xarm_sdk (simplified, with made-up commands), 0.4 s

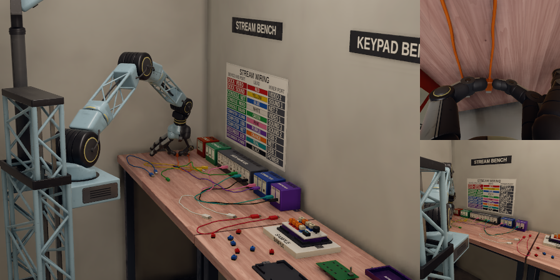R 811 487 12, 8 27 -96, -85 52 7, 8, tips 0 -17 158, 30 125 156, 0 14 161, -30 124 157. Base. Camera -899 -2158 818, 57 79 -23, 81 -58 1
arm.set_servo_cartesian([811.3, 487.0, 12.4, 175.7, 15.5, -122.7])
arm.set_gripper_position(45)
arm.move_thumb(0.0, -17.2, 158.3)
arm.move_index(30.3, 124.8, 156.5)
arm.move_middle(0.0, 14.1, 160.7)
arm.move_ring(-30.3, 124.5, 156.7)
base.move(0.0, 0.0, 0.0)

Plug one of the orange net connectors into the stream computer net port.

arm.set_servo_cartesian([811.2, 486.9, 44.1, 175.6, 15.5, -122.7])
arm.set_gripper_position(0)
arm.move_thumb(0.0, -14.2, 156.3)
arm.move_index(30.3, 117.0, 163.1)
arm.move_middle(0.0, 8.1, 157.7)
arm.move_ring(-30.3, 117.2, 162.8)
base.move(0.2, 0.0, 0.0)
